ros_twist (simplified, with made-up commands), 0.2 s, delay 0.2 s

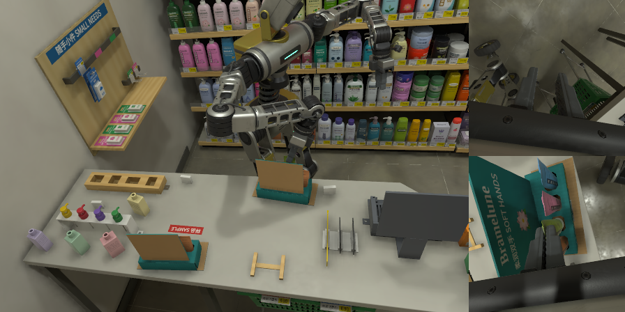R 333 -281 166, -20 -34 -92, -48 85 -21, 2. L 338 294 149, 18 -11 -98, 83 -51 21, 26. Base. Camera 920 -923 1027, -60 42 -68, 68 72 -15

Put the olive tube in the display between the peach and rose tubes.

right_twist: {linear: {x: 0.005, y: -0.003, z: -0.046}, angular: {x: 0.00, y: 0.00, z: 0.00}}
right_gripper: {position: 0.005}
left_twist: {linear: {x: 0.000, y: 0.000, z: 0.000}, angular: {x: 0.00, y: 0.00, z: 0.00}}
left_gripper: {position: 0.026}
cmd_vel: {linear: {x: 0.000, y: 0.000}, angular: {z: 0.00}}
